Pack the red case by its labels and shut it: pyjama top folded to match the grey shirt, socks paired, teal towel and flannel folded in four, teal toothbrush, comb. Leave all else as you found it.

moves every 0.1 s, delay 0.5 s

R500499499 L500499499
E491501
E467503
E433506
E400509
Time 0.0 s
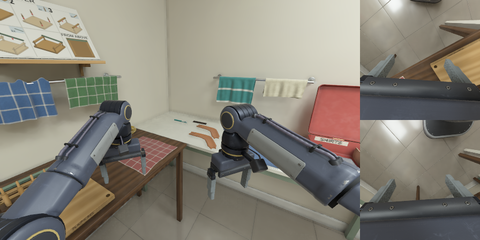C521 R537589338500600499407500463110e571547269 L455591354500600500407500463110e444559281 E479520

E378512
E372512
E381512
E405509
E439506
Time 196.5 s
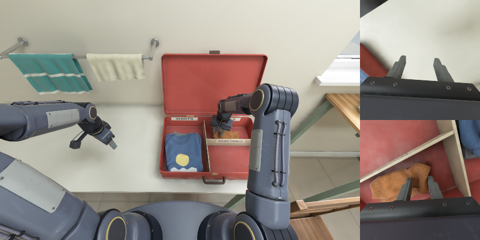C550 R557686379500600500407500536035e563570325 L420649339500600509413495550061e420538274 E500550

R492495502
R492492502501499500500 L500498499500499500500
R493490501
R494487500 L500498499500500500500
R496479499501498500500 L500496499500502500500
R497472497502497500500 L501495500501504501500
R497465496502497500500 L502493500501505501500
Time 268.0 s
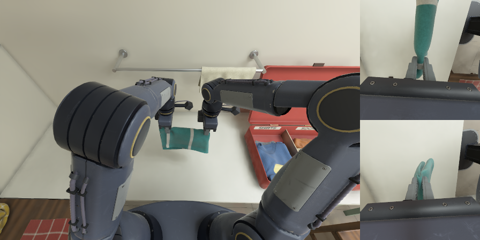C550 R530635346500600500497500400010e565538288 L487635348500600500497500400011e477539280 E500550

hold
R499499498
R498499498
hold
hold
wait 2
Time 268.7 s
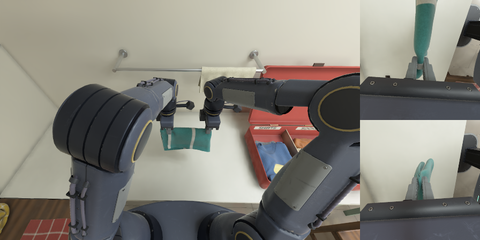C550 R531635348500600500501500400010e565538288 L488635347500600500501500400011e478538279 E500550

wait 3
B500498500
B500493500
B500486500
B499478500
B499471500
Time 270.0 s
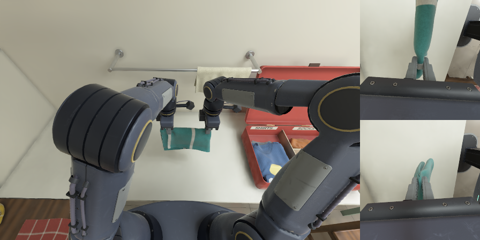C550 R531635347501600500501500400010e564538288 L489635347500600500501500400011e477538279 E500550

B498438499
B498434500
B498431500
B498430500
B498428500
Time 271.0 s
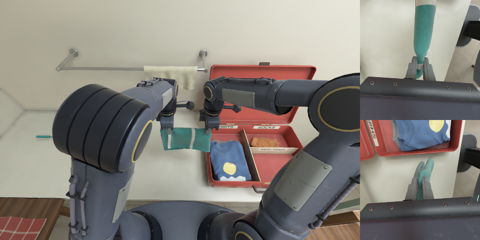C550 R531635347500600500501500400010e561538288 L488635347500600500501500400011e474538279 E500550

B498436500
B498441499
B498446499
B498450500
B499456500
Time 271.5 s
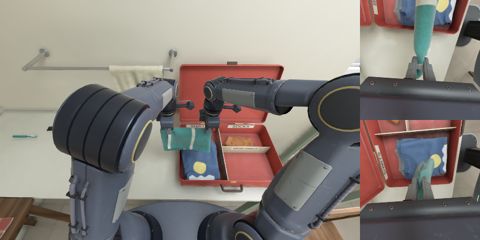C550 R531635347500600500501500400010e561538288 L488635347500600500501500400011e474538279 E500550

B499462500
B499469500
B499475500
B499483500
B500490500
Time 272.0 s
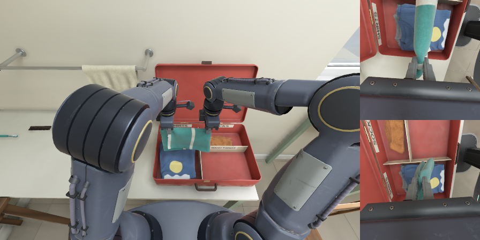C550 R530635347500600500501500400010e562538288 L488635347500600500501500400011e475538279 E500550

hold
hold
hold
hold
hold
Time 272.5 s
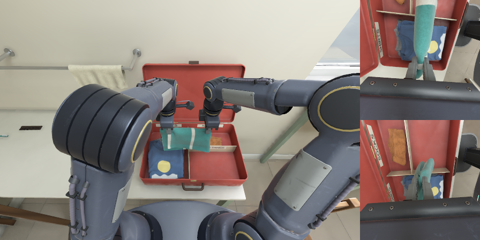C550 R530635347500600500501500400010e564538288 L488635347500600500501500400011e477538279 E500550

hold
hold
hold
hold
hold
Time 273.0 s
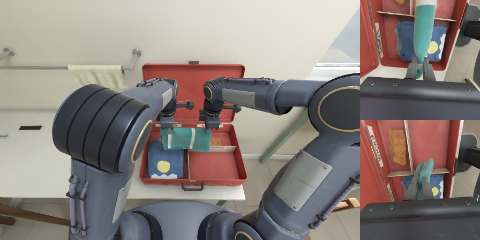C550 R531635347500600500501500400010e565538288 L488635347500600500501500400011e478538279 E500550

hold
hold
hold
hold
hold
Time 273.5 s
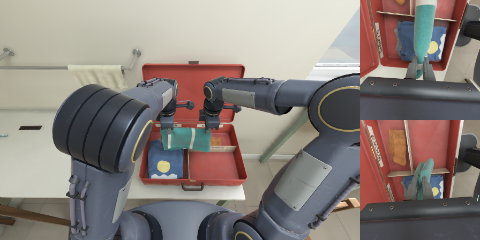C550 R531635347500600500501500400010e565538288 L488635347500600500501500400011e478538279 E500550

hold
hold
hold
hold
hold
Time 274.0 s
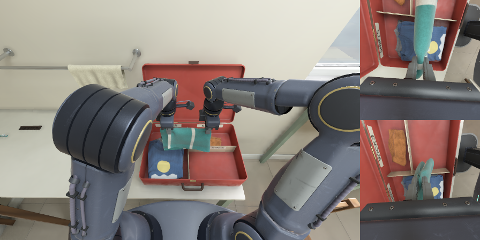C550 R531635347500600500501500400010e565538288 L488635347500600500501500400011e478538279 E500550

hold
hold
hold
hold
R505499497 L505499497
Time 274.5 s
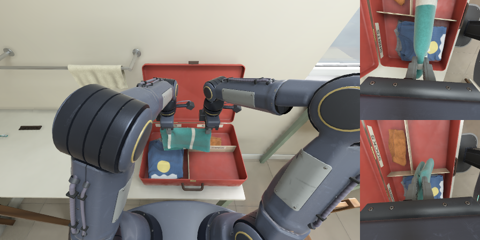C550 R531635347500600500501500400010e565538288 L488635347500600500501500400011e478538279 E500550

R511500496 L511500495
R515500495 L515500494
R515500494 L515500494
R516501494 L516500494
R517501494 L517501493
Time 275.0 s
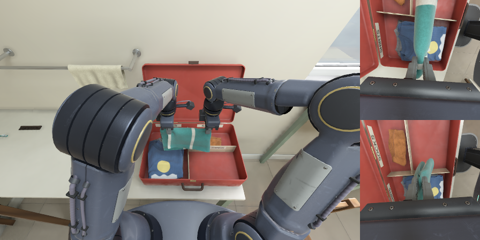C550 R531635347500600500501500400010e565538288 L489635347500600500501500400011e478538279 E500550

R518501493 L518502492
R519502492 L518502492
R519503491 L518502492
R519503491 L519503491
R519503491 L519504490500499499500
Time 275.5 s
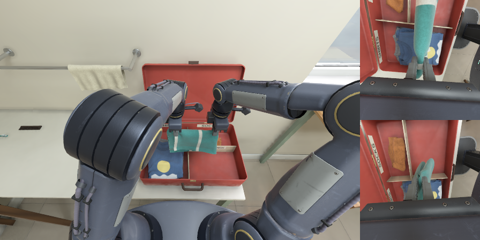C550 R539636345500600500501500400010e569537285 L497635345500600500501500400011e481539277 E500550

R520504490 L520504489
R521506488 L521506488
R522508487 L522508487
R523511486 L522511486
R522514486 L522513486
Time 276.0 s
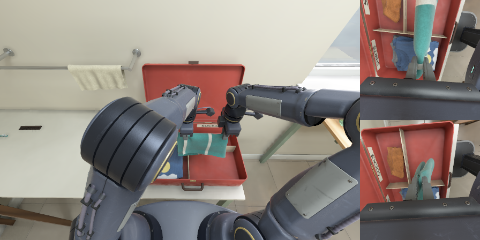C550 R550637341500600500501500400010e573537280 L507637341500600500501500400011e486541275 E500550

R520516486 L520517485
R516518486 L516518487
R510520488 L510521489
R505522491 L505522491
R502525494 L501525493
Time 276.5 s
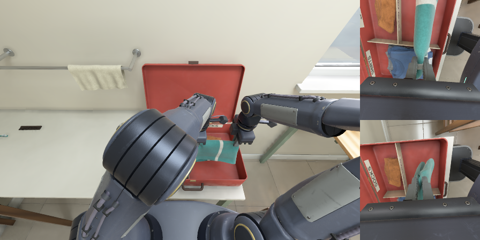C550 R562642335500600500501500400010e577536275 L519642334500600500501500400011e492543272 E500550

R501528495 L500528494
R500529496 L500529496
R499529497 L500529498
R499528499 L499528499
R499526501 L499527501
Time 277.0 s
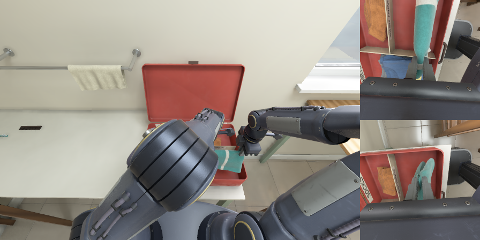C550 R568653330500600500501500400010e578537276 L526653329500600500501500400011e499547272 E500550

R499523505499500500500 L499524504499500500500
R499521508497500500500 L499522508497500500500
R499519514496500500500 L499519514496500500500
R499518518496499500500 L499517518496500499500
R499516517496499500500 L499516517496499499500
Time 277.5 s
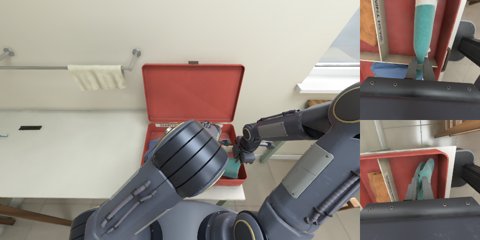C550 R569670329500600500501500400010e578542289 L526669328500600500501500400011e504554277 E500550

R499516515496500500500 L498517515495499500500
R499515513496500500500 L499516512496500500500
R499516512496500500500 L499515512496500500500
R499514510497500499500 L499514511496500500500
R499514509497500499500 L499514509497500500500
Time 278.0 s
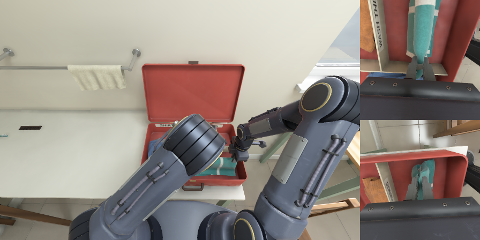C550 R569681335500600493502493400010e577551303 L526681335500600494501494400011e507563288 E500550

R499513509497500500500 L499514508498500499500
R499512507 L499512507498500499500
R499511506499500500500 L499512506498500500500
R499510505498500500500 L499510505498500500500
R500506503 L499506503
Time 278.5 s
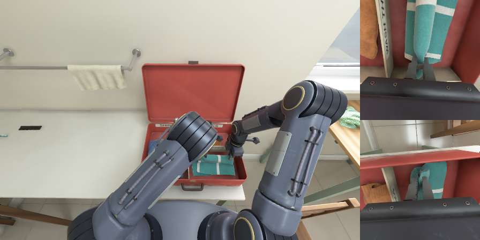C550 R568690342501599486501486401010e577561314 L526690342500599486501486401011e508573299 E500550

hold
hold
hold
hold
R499494497500500499500 L499494497
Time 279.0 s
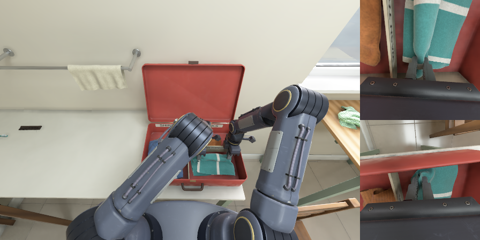C550 R568696346500598482501482402009e577568320 L526696346500599483501483402011e507580305 E500550

R499488494 L499488495
R500483492 L499483492
R499481491e497484489 L499480491e502487488
R499479490 L499478489e501485487
R499478487 L499477488
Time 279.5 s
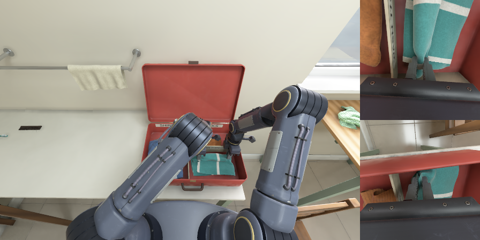C550 R568696346500598482501483402009e577569320 L526696346501598483501483402011e507581305 E500550

R499476485 L499476486
R499475484 L499476484499500501500
R499476483 L499476483
R499477483 L499477483
R499478483 L499478483
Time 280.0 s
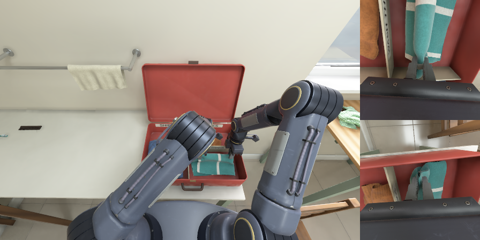C550 R568687342500599483501483401009e576561315 L526686342501599483501483401011e507574300 E500550

R499480483 L499480483
R499482484 L499482484
R500484485 L499484485
R500486487 L500486487
R499489489 L499489489
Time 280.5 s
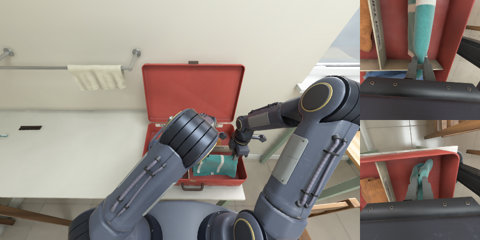C550 R568674334500599483501483401009e577551303 L526674333500598483501483402011e505563292 E500550

R499493493 L499493493
hold
hold
hold
hold
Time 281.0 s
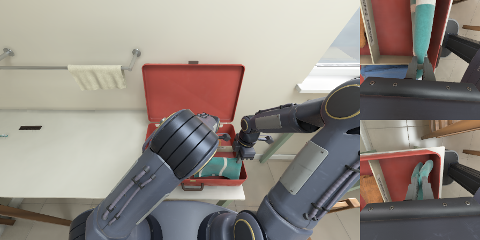C550 R569666327500599483501483401009e578544293 L527665326500598482501482402011e503555284 E500550

hold
hold
hold
hold
hold
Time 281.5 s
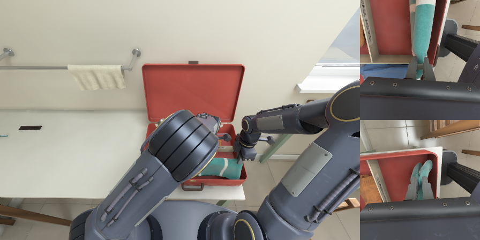C550 R569665326500598483501483402009e578543291 L526664325500598482501482402011e502554282 E500550

hold
hold
hold
hold
hold
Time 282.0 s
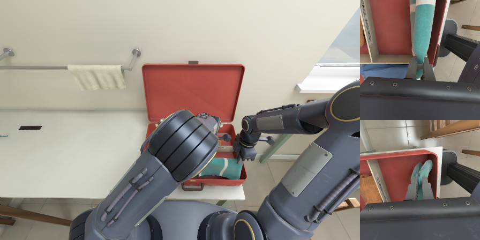C550 R569665326500598483501483402009e578543291 L527664325500598482501482402011e502554283 E500550

hold
hold
hold
hold
hold
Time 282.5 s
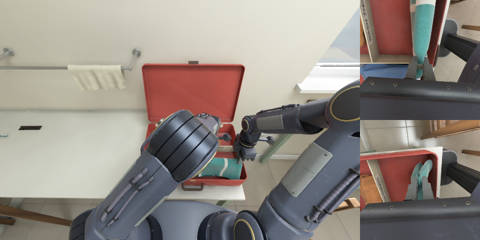C550 R569665326500598483501483402009e578543291 L527664325500598482501482402011e502554283 E500550

hold
hold
hold
hold
hold
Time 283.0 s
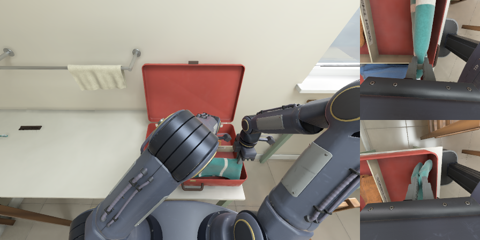C550 R569665326500598483501483402009e578543291 L527664325500598482501482402011e502554283 E500550

hold
hold
hold
hold
hold
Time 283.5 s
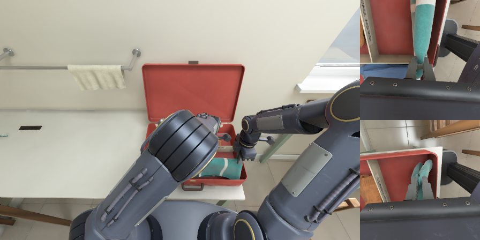C550 R569665326500598483501483402009e578543291 L527664325500598482501482402011e502554283 E500550

hold
hold
hold
hold
hold
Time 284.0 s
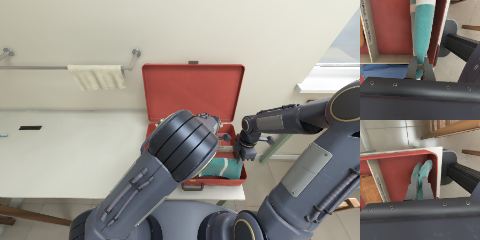C550 R569665326500598483501483402009e578543291 L527664325500598482501482402011e502554283 E500550

hold
hold
hold
hold
hold
hold
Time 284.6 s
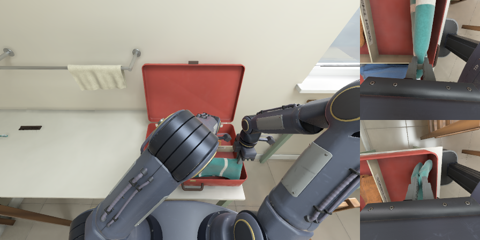C550 R569665326500598483501483402009e578543291 L527664325500598482501482402011e502554283 E500550

hold
R499499497498500500500 L499499497498500500500
R499499494495500500500 L499500495496500500500
R499500493494500500500 L499501493494499499500
R500501493493500499500 L500501493492499499500
R500502493492500499500 L500502492491500500500
R499504493491500500500 L499504493491500500500
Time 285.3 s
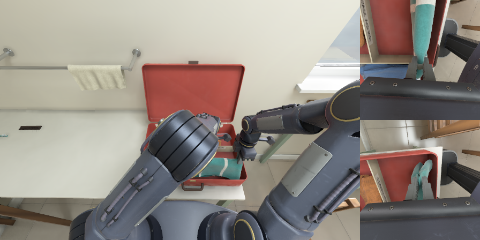C550 R569665325500598482501482402009e578543291 L526664325500598482501482402011e502554283 E500550

R499505493490500500500 L499506493491500499500
R499507494490500500500 L499507494490500499500
R500510495490500500500 L499510495490500500500
R500513498491500500500 L499514498490500500500
R499515508494500500500 L499515508
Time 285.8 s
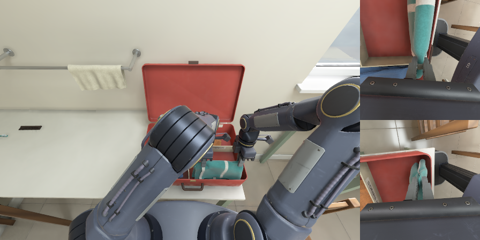C550 R569666322501595470501470405009e578545295 L527666322500595470502470405011e501556287 E500550

R499516519 L499516519
R499515524502500499500 L499515524502500500500
R499514524505500499500 L498514525504500500500
R499514523507500500500 L499514523506500500500
R499515521507500500500 L499516521507500500500
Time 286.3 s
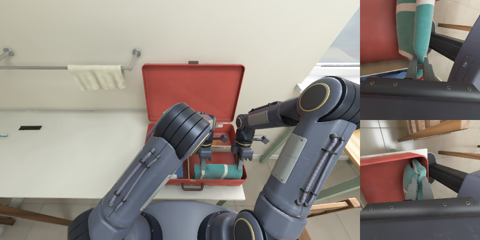C550 R569671321501589454501454411009e577552305 L527671320501589454501454411011e502563296 E500550

R499517518508500500500 L499517518508500500500
R499519516508500500500 L499519516509500500500
R499518513508500500500 L499518513508500499500
R499518511508500500500 L499518511508500499500
R499517509508500500500 L499517509507500500500
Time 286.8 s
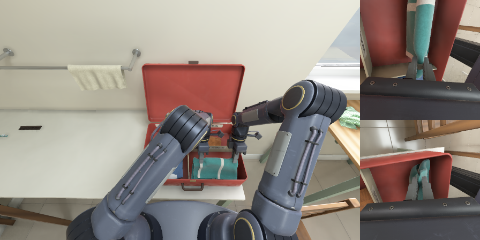C550 R569680333501591459501459409009e576560314 L527680333501591459501459409011e503572304 E500550

R500515507507500500500 L499516507507500500500
R500514505506500500500 L499514505506500500500
R499512503504500500500 L499512503505500500500
R499506502 L499507501
L499502500
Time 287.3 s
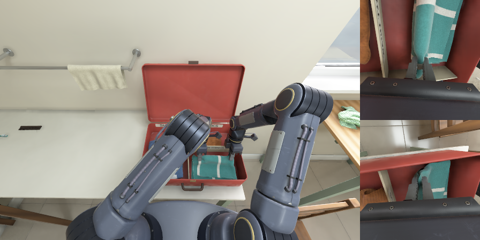C550 R569690341501596472501472404009e576566318 L526690341501596472501472404011e505578305 E500550

R499499499501500500500
hold
hold
R499500502502499499500 L499500502503499500500
R499501505504499499511 L499500504505499500510
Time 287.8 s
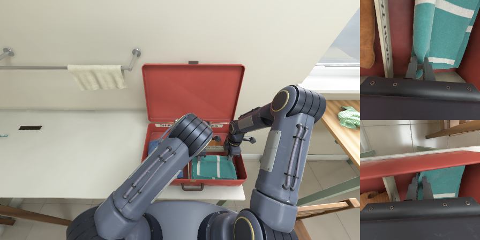C550 R569696344500598479501479402009e576569320 L526696343500598479501479402011e507581305 E500550

R499501505505500500500 L499500504505500500509
R500500503505500500519 L500499503505500500517
R500499503505500500500 L499499503505500500500
R499498503505500500500 L499498503505500500500
R499498502504500500500 L499498503504500500500
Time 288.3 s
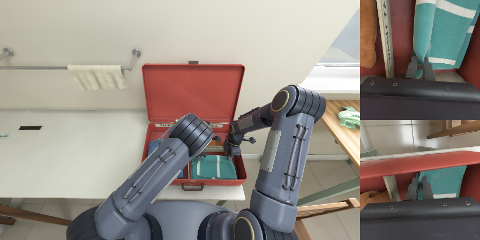C550 R569696345501598481502481402009e576569320 L526697344501598481502481402011e508581305 E500550

R499497502503500500500 L500498502503500500500
R499497502503500500500 L499498501502500500500
R499496501503500500500 L499496501503500500500
R499493501503500500500 L499492501503500500500
R499488501 L499488501502500500500
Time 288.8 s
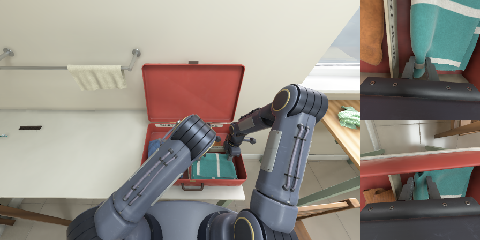C550 R569697347500599489502489401028e576568320 L526696346500599490502490401021e509580303 E500550

R499480501503500500500 L499481502503500500500
R498473501504500500500 L499473502504500500500
R498463501504500500500 L498463501504500500500e498477481
R497457500503500500500 L497457500503500500500
R495454500e496473472 L496454500
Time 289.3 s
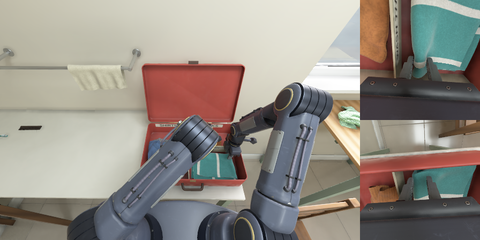C550 R569694348500600495502495400028e576565318 L526694347500600495502495400028e509578301 E500550

R494456500e495478474 L494456500
R496473500e499488485 L495473500
R498490500e501497495 L498490499
hold
hold
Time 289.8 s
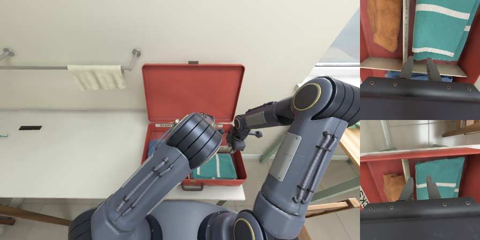C550 R568676349500600501501501400028e576554307 L526676349500600501502501400028e508567293 E500550

hold
B500505500
B501514500
B501524500
B502534500
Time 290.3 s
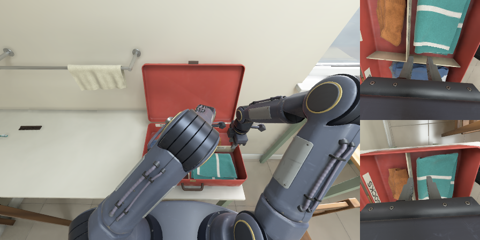C550 R567667349500600500502500400028e575548300 L525667349500600500502500400028e505560289 E500550

B502543500
B503551500
B503558500
B503562500
B503566501
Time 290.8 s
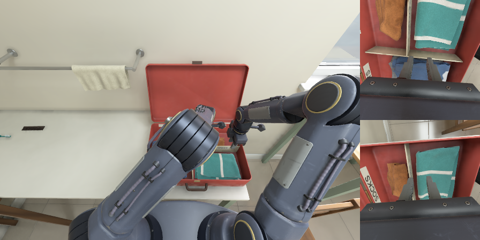C550 R566667349500600500502500400028e576548300 L524667349500600500502500400028e506560289 E500550

B504568501
B504569500
B504567500
B504566500
B503561500
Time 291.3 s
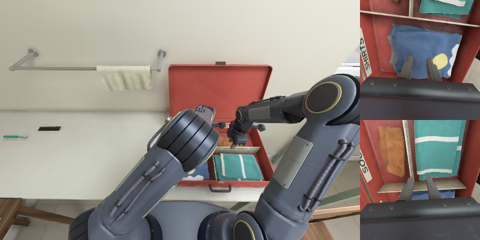C550 R566667349500600500502500400028e579548300 L524667349500600500502500400028e508560289 E500550

B503555500
B503548500
B502542500
B501531501
B501522500
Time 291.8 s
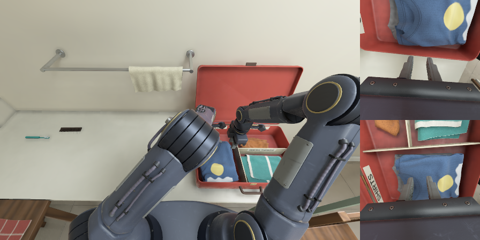C550 R567667349500600500502500400028e579548300 L525667349500600500502500400028e508561289 E500550

B501512500
hold
hold
hold
hold
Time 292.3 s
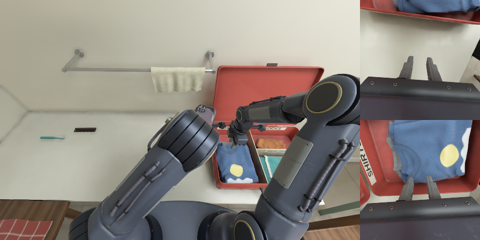C550 R567667349500600500502500400028e577548300 L525667349500600500502500400028e507561289 E500550

hold
R496491499501500500500 L494492500502500500500
R493483499502500500500 L490485500503500500500
R490478499502500500500 L487481500504500500500
R489477500502500500503 L486480502504500500503
